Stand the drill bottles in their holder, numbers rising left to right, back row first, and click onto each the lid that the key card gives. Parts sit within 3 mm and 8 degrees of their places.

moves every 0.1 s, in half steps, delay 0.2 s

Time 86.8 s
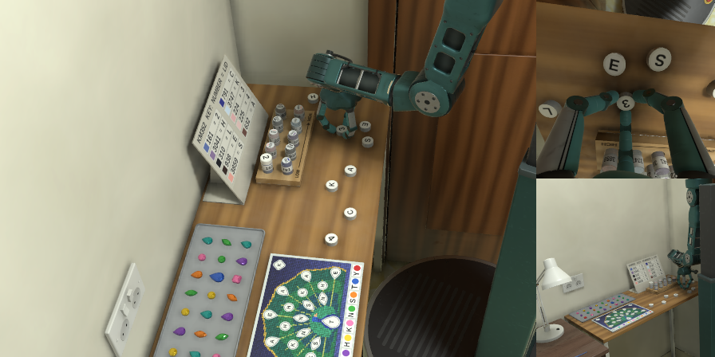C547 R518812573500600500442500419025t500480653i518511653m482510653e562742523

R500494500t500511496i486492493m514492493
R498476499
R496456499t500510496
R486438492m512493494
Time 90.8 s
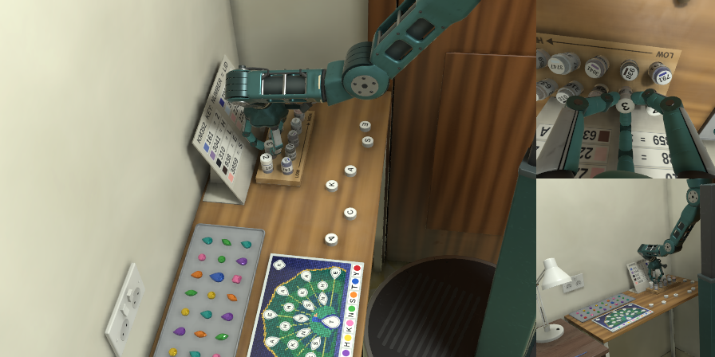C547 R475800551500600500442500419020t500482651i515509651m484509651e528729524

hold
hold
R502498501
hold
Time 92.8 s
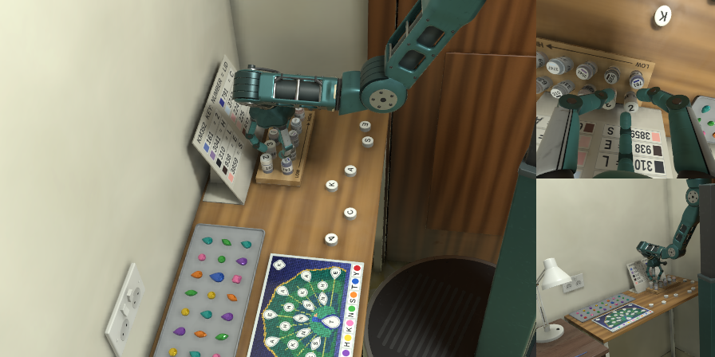C547 R481793538500600500455500411039t500472652i524514652m476514652e539736517

R546500409499464498500
R542502415499464498500
R539502418498466499500
R538500422498466499500
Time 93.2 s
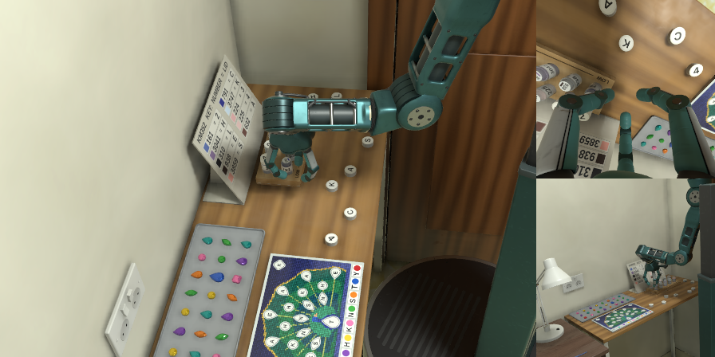C547 R491793518500600501480501402039t500472652i524514652m476514652e552740511

R537500424500464500500
R536506427498464499500
R536512429498466499500
R532526434498468499500
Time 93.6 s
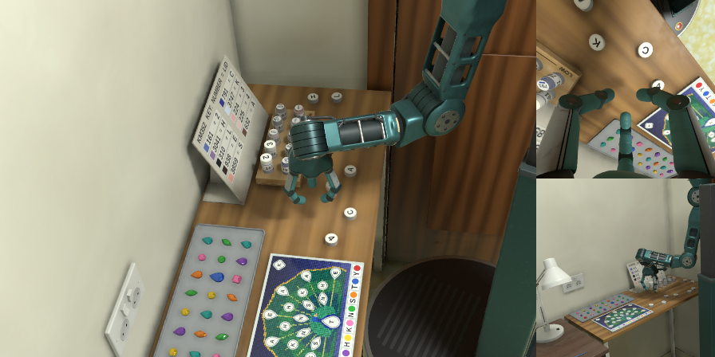C547 R500794501500600501506501400039t500472652i524514652m476514652e561742509

R525542443498470499500
R517550463498480499500
R509548484
R504530495498498499500
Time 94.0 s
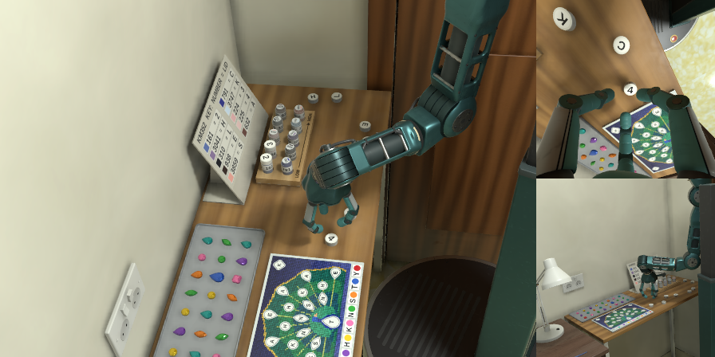C547 R505802490500600500527500404039t500472652i524514652m476514652e565743509

hold
hold
hold
R500514500
R498530501t500502500i498499500m502499500
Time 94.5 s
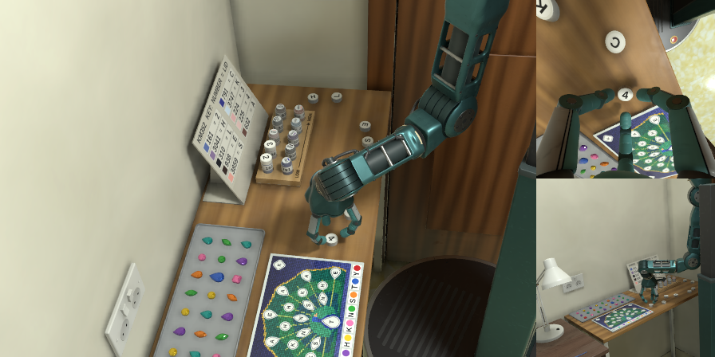C547 R506805489500600500528500404039t500472652i524514652m476514652e565743509

R498534501501500502500t500505500i496498500m503498500
R500528500
R500516500t500505500i496498500m504498500
R500502500t500505500i496498500m503498500
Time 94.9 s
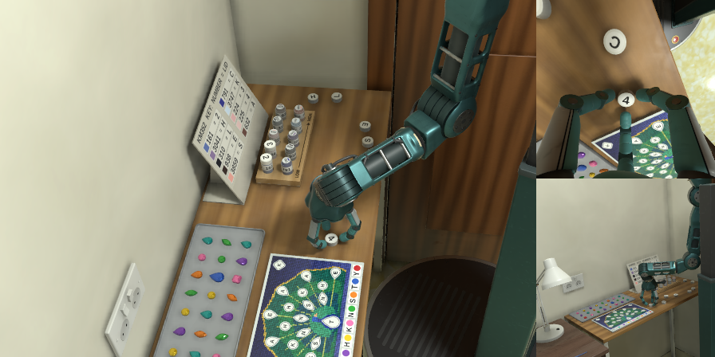C547 R506811489500600500528500404034t500476652i521512652m478513652e565743508

Rm503498500
Rt500505500i496498500m504498500
Rt500499500i501500500m501499500
Rt500504498i495497498m504497498
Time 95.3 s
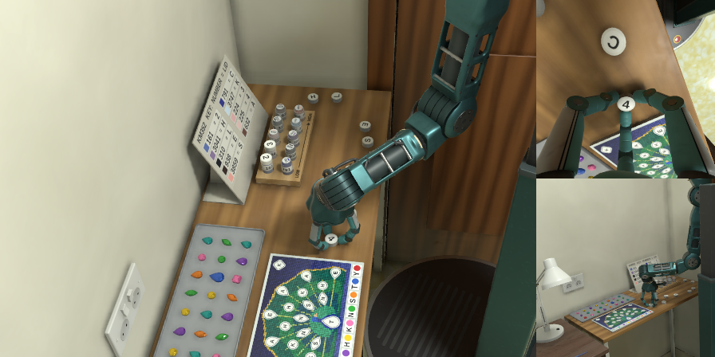C547 R506812489500600500528500404026t500480653i518511652m481511652e565743508

R500500500t500508496i490494495m509495495
R500494500t500511495i486492493m513493493
R499476502
R498456506500502500500
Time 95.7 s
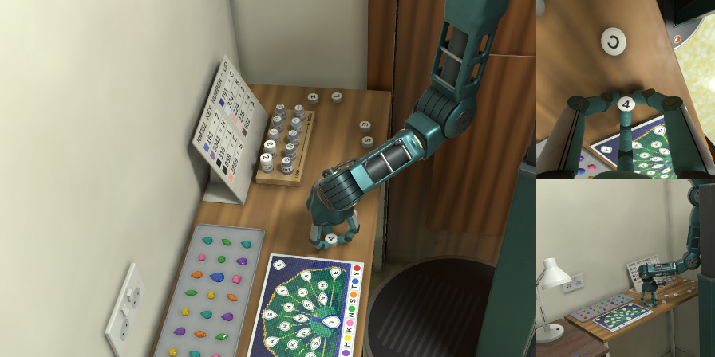C547 R506812489499600500528500404023t500482652i517510652m482510651e565743508

R493438517500508500500
R488428532500514500500
R481436551499522498500
R474448567501530498500
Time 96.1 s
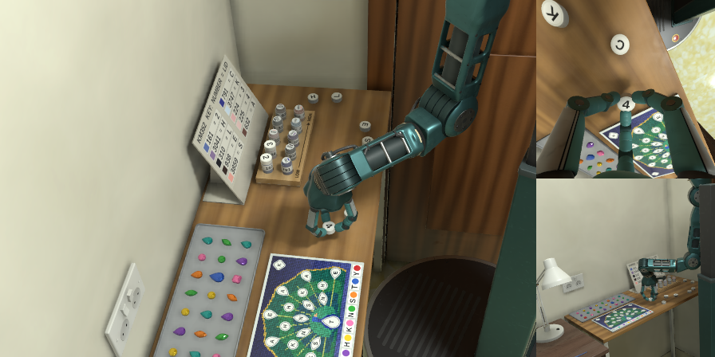C547 R504799493499600500522500403022t500482652i517510652m482510651e565743509

R469466574500534500500
R471480577500534500500
R470488581502532501500
R469494583502532501500
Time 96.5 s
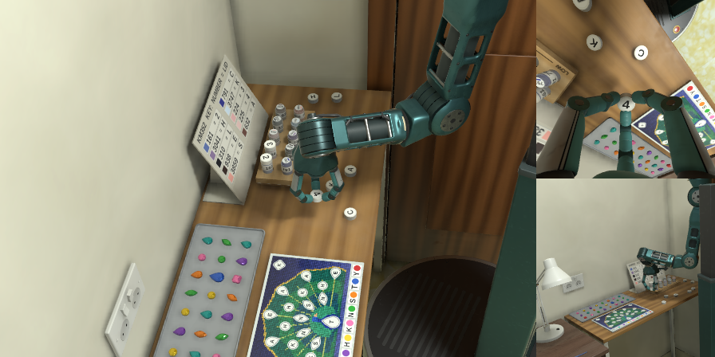C547 R498791508500600499499499400022t500482652i517510652m482510651e560742510

R466498586502534501500
R465500590501534498500
R464500592500532500500
R464500594502530501500
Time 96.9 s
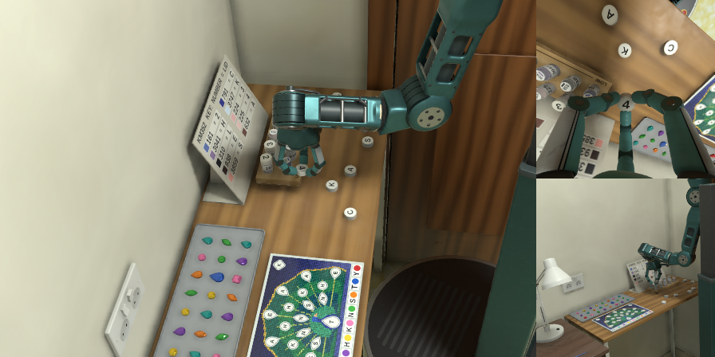C547 R491790527500600499474499404022t500482652i517510652m482510651e552740514

R464500594502528501500
R464500592502526501500
R465500588502524501500
R468498580502522501500
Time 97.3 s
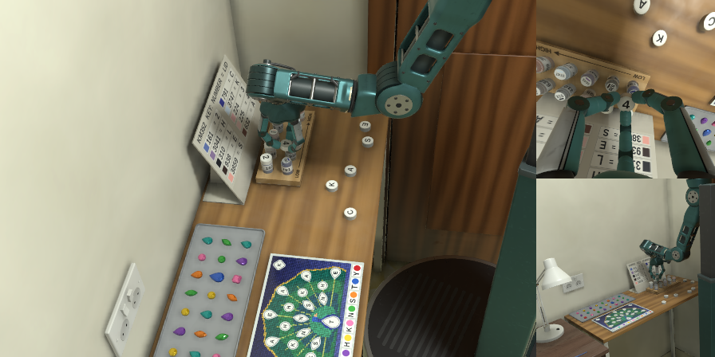C547 R483790547500600499454499411022t500482652i517510652m482510651e540736521

R475498563502516501500
R482500547502512501500
R490500526
hold
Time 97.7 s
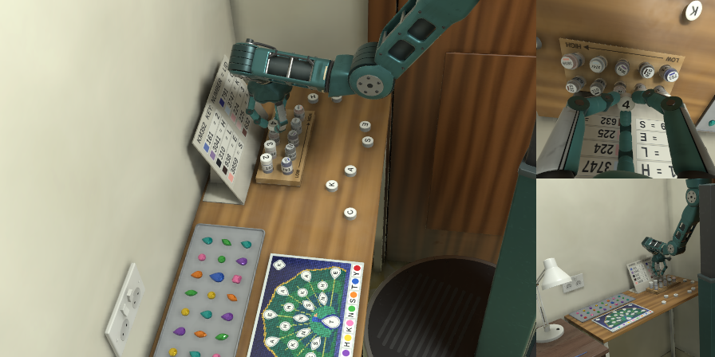C547 R477790562500600500442500418022t500482652i517510652m482510651e530730528

R501498498500500500500
hold
R501500498
R502502501
